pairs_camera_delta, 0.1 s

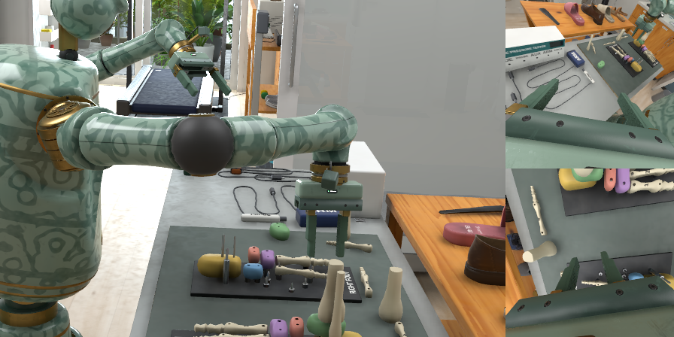R 128 143 1316, -4 99 10, -99 -3 -14, 41. L -108 -198 1901, 54 74 -39, -66 9 -75, 110. Base. Camera 635, 6 -96 -28

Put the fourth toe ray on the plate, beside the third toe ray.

R: position x=+43 y=+12 z=-31 rotation rx=-0.4 ry=+1.0 rz=-0.3 | L: position x=+0 y=+0 z=+0 | base forward=+0 left=+0 turn_left=+0.0
